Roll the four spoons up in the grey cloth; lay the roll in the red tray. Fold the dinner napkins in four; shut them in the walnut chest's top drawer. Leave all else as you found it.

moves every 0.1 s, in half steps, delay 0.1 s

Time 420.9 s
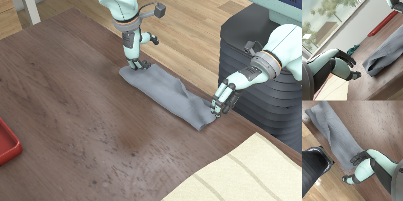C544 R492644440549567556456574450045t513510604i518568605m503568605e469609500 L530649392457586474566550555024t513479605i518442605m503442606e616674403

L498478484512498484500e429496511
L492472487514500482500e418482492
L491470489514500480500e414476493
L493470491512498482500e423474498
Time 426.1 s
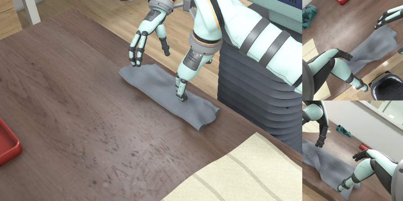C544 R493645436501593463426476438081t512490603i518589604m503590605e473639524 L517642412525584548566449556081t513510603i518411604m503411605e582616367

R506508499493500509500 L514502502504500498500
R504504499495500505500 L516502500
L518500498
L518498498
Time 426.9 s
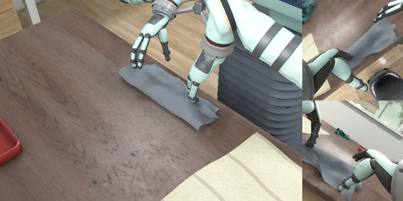C544 R494646435496591458427469439081t512490603i518589604m503590605e476643527 L524644412526583549565447554081t513510603i518411604m503411605e588618365

L520498497
L518498498498500500500
L518500496
L518500496498502500500
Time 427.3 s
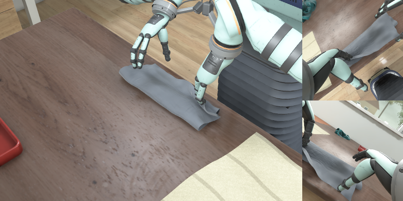C544 R494646435496591458427469439081t512490603i518589604m503590605e476643527 L528644411526583549565448555081t513510603i518411604m503411605e591617363

L517500494
L517500494498500500500
L518498496496500501500e510508497
L518498496
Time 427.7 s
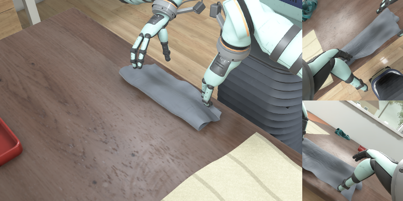C544 R494646435496591458427469439081t512490603i518589604m503590605e476643527 L531645409526584547565449555081t513510603i518411604m503411605e595617362

L516500496498502500500
L516500496498502500500
L518500498498502500500
L516500502496500501500
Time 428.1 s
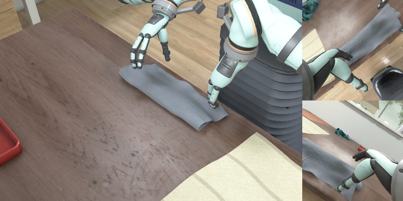C544 R494646435496591458427469439081t512490603i518589604m503590605e476643526 L535645408526585546566450556081t513510603i518411604m503411605e598618361

L515500506
L513500508498500502500
L513502508498500502500
L511502509498500502500
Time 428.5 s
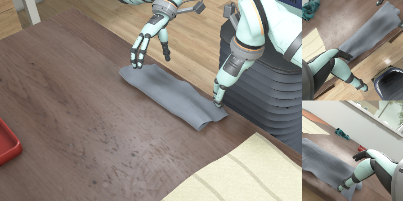C544 R494646435496591458427469439081t512490603i518589604m503590605e476643526 L537646409525586544567452557081t513510603i518411604m503411605e600618361

L509500507
hold
L502498502
hold
hold
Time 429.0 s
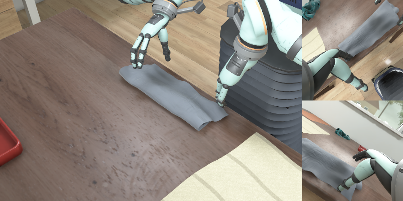C544 R494646435496591458427469439081t512490603i518589604m503590605e476643526 L539647410524587543567453557081t513510603i518411604m503411605e601618360

L498492500497500504500
L492486501491500509500
L486482500488500514500
L482480500486500518500
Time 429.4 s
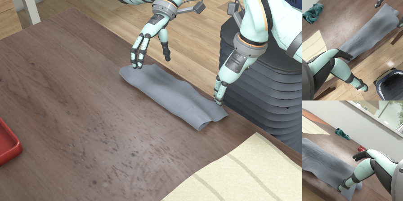C544 R494646435496591458427469439081t512490603i518589604m503590605e476643526 L537645409520590540569458559081t513510603i518411604m503411605e601617360

L480478499484500520500e487506506
L480478499484500518500e485508506
R502498502 L482484500484500518500
R500498502502500502500 L482490502484500520500
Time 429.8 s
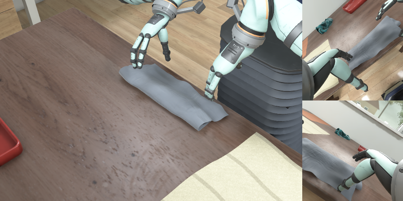C544 R494646435496591458427469439081t512490603i518589604m503590605e476643526 L532641409507595529574475563081t513510603i518411604m503410605e598617361

R500498502502500504500 L482498504482500520500
R502498504501500504500 L482504504482500520500
R502498504501502504500 L482504504484500518500
R501498504502502504500 L482504504484500518500
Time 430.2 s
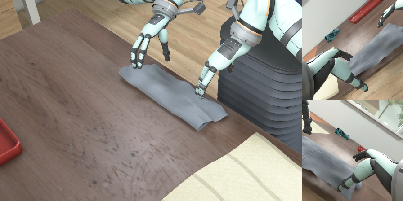C544 R494647436494591459428468439081t512490603i518589604m503590605e476643526 L527642409493598516576495564081t513511603i518411604m503410605e595620363

R501498504502502504500 L484506504484500520500e492542515
R501498504502502504500 L484506504484500520500
R502498502502500504500 L482506504484500520500
R502498504501500504500 L482506504484500518500
